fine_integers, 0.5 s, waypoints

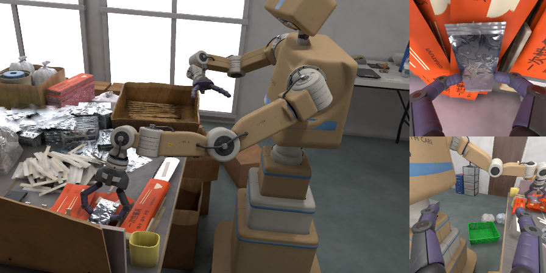R 330 -92 210, -35 93 -7, 93 36 0, 126, tips 0 -74 146, 0 74 147. L 591 497 44, 21 39 -90, -98 5 -21, 48, tips 0 33 133, 0 -32 132. Camera 291 1254 725, 3 -89 -46, -99 -7 7
32957,-9230,21005,-9766,-14202,-9135,12610,0,-7438,14612,0,7363,14674,59149,49708,4431,-19013,19146,1794,4811,0,3307,13273,0,-3164,13235

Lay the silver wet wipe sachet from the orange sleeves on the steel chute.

32986,-9250,22310,-9763,-14209,-9142,12610,0,-7436,14613,0,7360,14675,59204,49777,5838,-19032,19094,1741,3338,0,3032,13223,0,-2726,13114
